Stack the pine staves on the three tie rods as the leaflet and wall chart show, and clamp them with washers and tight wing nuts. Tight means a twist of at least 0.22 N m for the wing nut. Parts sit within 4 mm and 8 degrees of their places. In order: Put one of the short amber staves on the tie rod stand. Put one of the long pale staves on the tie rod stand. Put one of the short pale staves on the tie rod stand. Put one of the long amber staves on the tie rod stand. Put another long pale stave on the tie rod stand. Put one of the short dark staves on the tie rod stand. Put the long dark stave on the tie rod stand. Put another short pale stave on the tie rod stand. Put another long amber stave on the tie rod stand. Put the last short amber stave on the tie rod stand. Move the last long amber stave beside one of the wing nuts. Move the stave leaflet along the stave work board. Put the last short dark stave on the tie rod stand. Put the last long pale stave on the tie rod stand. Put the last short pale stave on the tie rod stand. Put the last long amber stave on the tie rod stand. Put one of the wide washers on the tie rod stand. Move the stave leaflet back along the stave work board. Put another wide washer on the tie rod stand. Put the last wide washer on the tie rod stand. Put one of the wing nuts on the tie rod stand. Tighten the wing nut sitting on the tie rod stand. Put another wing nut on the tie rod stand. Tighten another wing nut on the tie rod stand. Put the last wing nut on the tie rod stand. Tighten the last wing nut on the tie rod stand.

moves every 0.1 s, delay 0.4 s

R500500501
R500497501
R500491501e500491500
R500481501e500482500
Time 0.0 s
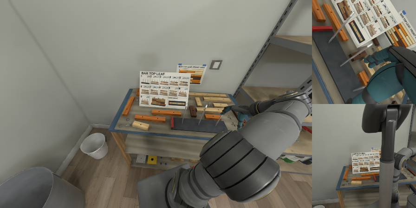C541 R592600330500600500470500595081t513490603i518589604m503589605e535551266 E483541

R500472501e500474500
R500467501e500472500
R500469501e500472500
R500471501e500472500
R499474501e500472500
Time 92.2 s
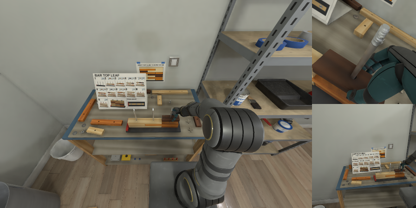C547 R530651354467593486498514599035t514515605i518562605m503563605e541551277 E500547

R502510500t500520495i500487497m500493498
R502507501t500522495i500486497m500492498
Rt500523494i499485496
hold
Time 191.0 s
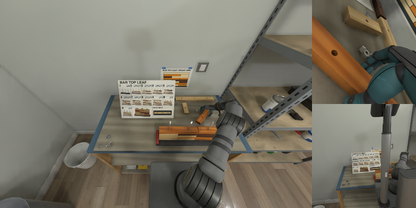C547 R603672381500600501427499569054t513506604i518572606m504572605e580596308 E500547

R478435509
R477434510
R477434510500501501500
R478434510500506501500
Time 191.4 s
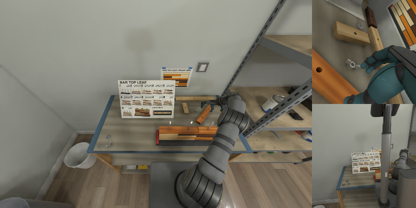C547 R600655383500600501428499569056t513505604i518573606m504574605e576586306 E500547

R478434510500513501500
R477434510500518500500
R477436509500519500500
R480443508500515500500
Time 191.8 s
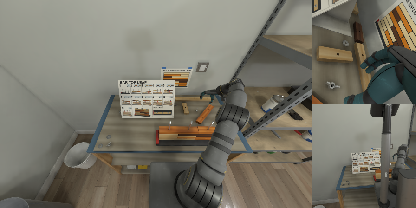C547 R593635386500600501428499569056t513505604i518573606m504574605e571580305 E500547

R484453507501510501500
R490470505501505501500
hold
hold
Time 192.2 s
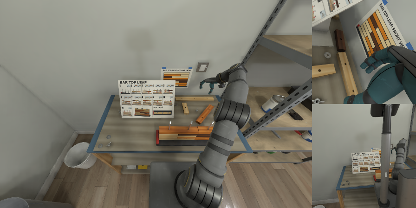C547 R585611389500600501444499583056t513505604i518573606m504574605e563569301 E500547

R500499500
hold
hold
B500503500
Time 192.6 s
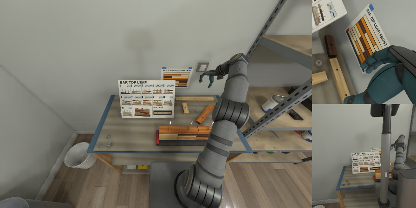C547 R582604390499600502448498585056t513505604i518573606m504574605e562569301 E500547

B500513500
B500527500
B499541501
B499552501
B499560501
B499564501
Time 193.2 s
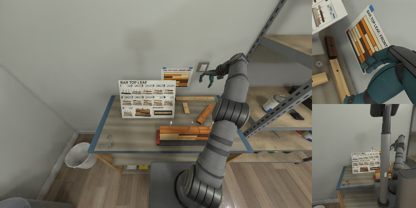C547 R581604390499600502448498585056t513505604i518573606m504574605e561569301 E500547

B499565501
B499562501
B499555501
B499545501
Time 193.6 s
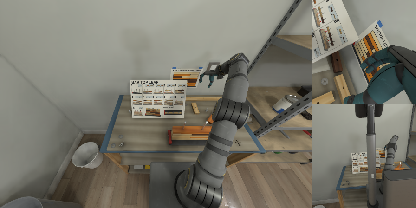C547 R582604390499600502448498585056t513505604i518573606m504574605e565569301 E500547

B499532501
B500517501
hold
hold
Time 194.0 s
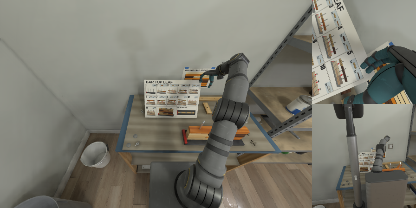C547 R582604390499600502448498585056t513505604i518573606m504574605e565568301 E500547

hold
hold
hold
hold
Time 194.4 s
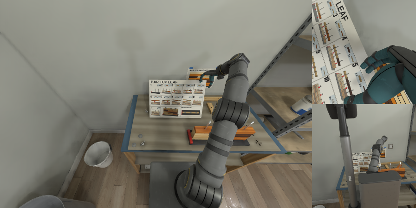C547 R582604390499600502448498585056t513505604i518573606m504574605e561569301 E500547

R499499500
R489497501500503500500
R477494503500506500500
R463490505500511500500
R453488507500514500500
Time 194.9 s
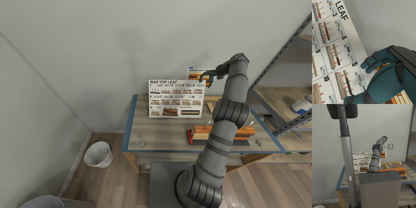C547 R582604390499600502448498585056t513505604i518573606m504574605e561568301 E500547

R448488510501518500500
R447490513501519500500
R450493519501521500500
R452496524501520501500
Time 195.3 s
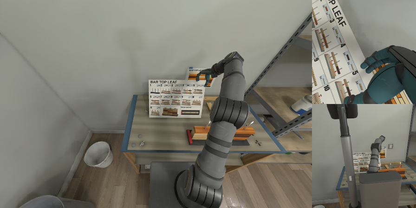C547 R574602391499600502455498589056t513505604i518573606m504574605e557565299 E500547

R454498530501520500500
R457501533501519500500
R462502533501516500500
R470503528501512500500
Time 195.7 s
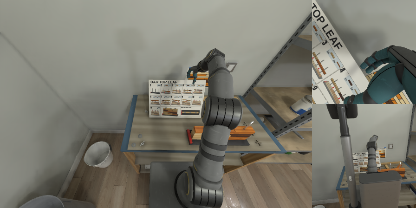C547 R555599397500600503478497598056t513505604i518573606m504574605e545560296 E500547

R481502518
hold
hold
hold
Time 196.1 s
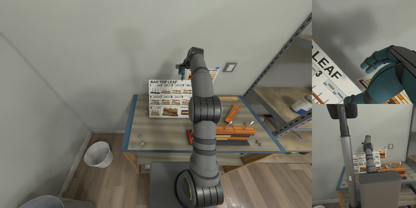C547 R543599406500600503496497600056t513505604i518573606m504574605e540564301 E500547

hold
R502505501498500501500t500505500i500496500m500495500
R503511502496501501500
R503523501493501501500t500501500i500500499m500499500
R502530500491501500500t500508500i500496500m500498500
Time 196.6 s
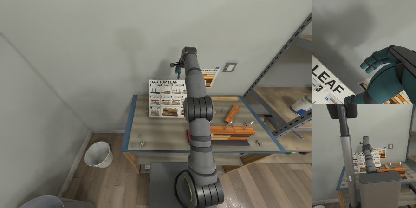C547 R539600410500600504500496600056t513505604i518573606m504574605e537568305 E500547

R501533498491500500500t500501500i500499500
R501529498492500500500t500507500i500495500m500497500
R501519498494500500500t500498500i500501500m500499500
R501510499i500501500
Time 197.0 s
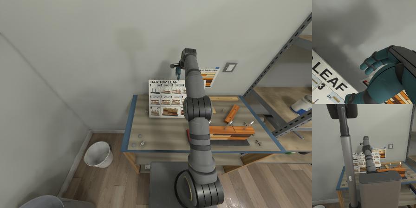C547 R540604410500600499501501600050t513508605i518570605m504570605e538570307 E500547

hold
hold
hold
Rt500503500i500497500m500497500
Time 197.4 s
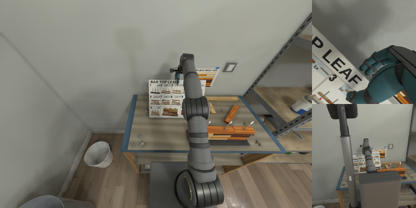C547 R540613409500599490501510599044t513512605i518568605m504568605e538575310 E500547

Rt500505500i500495500m500495500
Ri500495500
Rt500505500i500495500m500495500
Rt500504500i500495500m500495500
Rt500504500i500495500m500495500
Rt500504500i500495500m500495500
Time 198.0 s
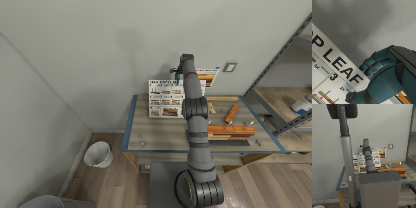C547 R540614409500599489501511599042t513512605i518567605m504566605e538575311 E500547

Rt500504500i500495500m500495500
Rt500505500i500495500m500495500
Rt500505500i500495500m500495500
Rt500505500i500495500m500495500
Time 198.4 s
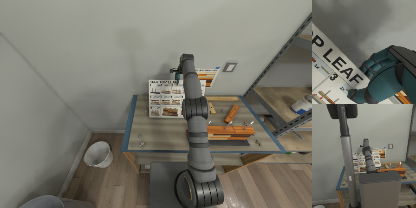C547 R540614409500599489501511599029t513518605i518560605m504559605e538575310 E500547

Rt500505500i500495500m500495500
Rt500505500i500495500m500495500
Rt500505500i500494500m500495500
Rt500506500i500494500m500495500
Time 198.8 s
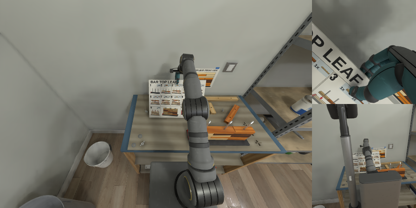C547 R540614409500599489501511599018t513523605i518554605m504553605e538575310 E500547

Rt500500499i500494500m500495500
Rt500503499i500497500m500499500
Rt500510496i500495497m500499498
Rt502522492i499489494m500496497
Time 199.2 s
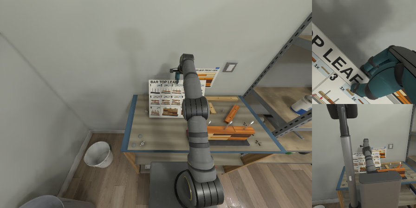C547 R540614409500599489501511599009t513527605i518549606m504548605e538575311 E500547

Rt504530485i499484490m500492495
Ri498483490
Rt503526487i499482490m501491495
Rt503524488
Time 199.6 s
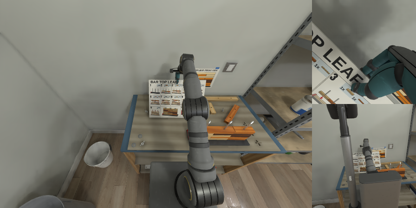C547 R540614409500599489501511599001t513530604i518543605m504544604e538575311 E500547

hold
hold
R500496496499500500500
R500494491497500500500
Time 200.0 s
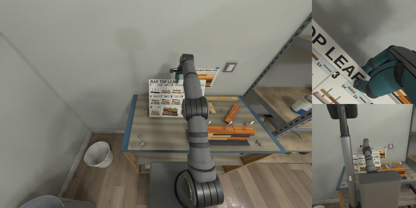C547 R540614409500599489501511599000t513534603i518543604m503544604e538575311 E500547

R500490483495500500500
R501488477493500500500
R500486472491500500500
R500486470490500500500
